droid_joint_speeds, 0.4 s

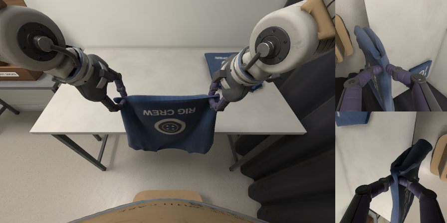R joints 138 17 -104 132 -67 5 25, 368 -124 285, 48 8 -88, -88 1 -48, 1, tips 0 0 144, 0 18 145. L joints 143 23 -114 135 -53 2 18, 370 122 283, 45 -22 -86, 88 -1 47, 2, tips 0 -3 142, 0 -21 145. Torso joints 505. Base. Head 0 53. Camera 94 0 566, 60 0 -80, 0 -100 0

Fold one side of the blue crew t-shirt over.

[-0.24, -0.01, -0.16, -0.27, 0.04, -0.21, -0.30, 1.00, 0.000, 0.000, 0.000, 0.000, 0.000, 0.000, -0.26, -0.03, -0.13, -0.27, 0.04, -0.15, -0.30, 1.00, 0.000, 0.000, 0.000, 0.000, 0.000, 0.000, 0.000, 0.000, 0.000, 0.000, 0.00, 0.00]
